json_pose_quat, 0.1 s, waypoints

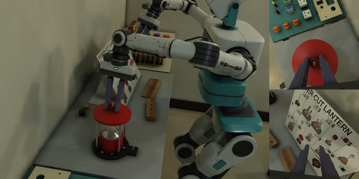R 470 -221 241, 43 32 -85, 60 -80 0, 30. L 542 369 204, 9 26 -96, 94 -34 0, 29. Base. Camera 475 1348 819, -1 -88 -48, -100 -3 7
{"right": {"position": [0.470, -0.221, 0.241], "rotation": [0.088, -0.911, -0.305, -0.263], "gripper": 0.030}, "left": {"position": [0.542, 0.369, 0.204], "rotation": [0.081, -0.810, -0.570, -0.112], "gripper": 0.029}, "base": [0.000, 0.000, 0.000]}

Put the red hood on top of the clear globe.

{"right": {"position": [0.471, -0.221, 0.241]}, "left": {"position": [0.542, 0.369, 0.205], "rotation": [0.079, -0.812, -0.567, -0.112], "gripper": 0.038}}
